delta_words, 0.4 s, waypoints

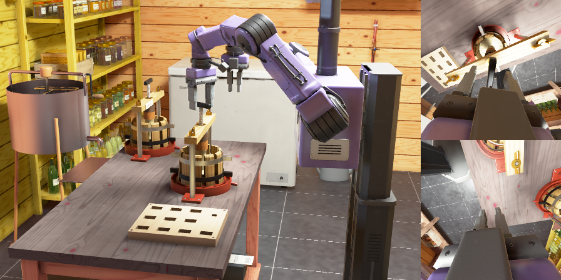R 89 411 2043, 0 100 0, -98 0 21, 21. L -28 425 1842, 0 100 0, 72 0 70, 62. Base. Camera 712, 0 28 96, 100 0 0

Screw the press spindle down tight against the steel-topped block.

R away 1 L away 1 tipaway 0 close 40 B500500500
